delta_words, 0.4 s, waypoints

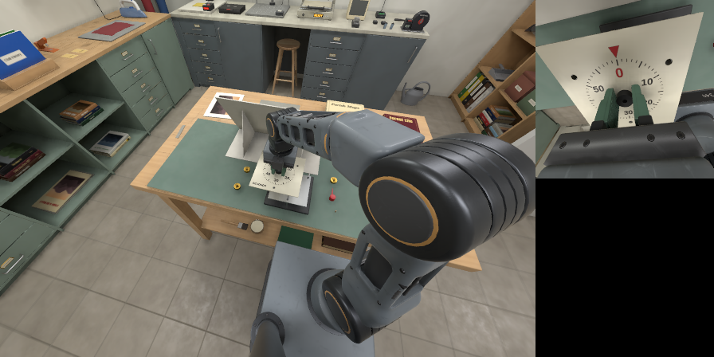R 39 483 368, 0 100 1, 97 0 -25, 23. Camera 630, 0 83 56, 100 0 0

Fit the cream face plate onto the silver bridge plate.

R right 48 down 7 near 7 tipnear 1 tipright 1 close 23
